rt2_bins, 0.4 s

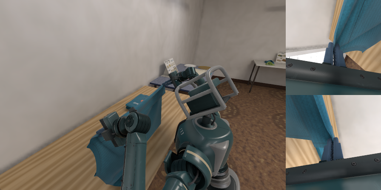R 365 -279 1159, 83 1 -55, 55 0 83, 4. L 368 349 1159, 83 -1 -55, -55 0 -83, 4. Base. Camera 10 640 1530, 46 -78 -43, -86 -51 1

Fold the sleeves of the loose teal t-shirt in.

0 158 128 102 128 142 128 252 158 128 102 127 144 129 249 128 128 128
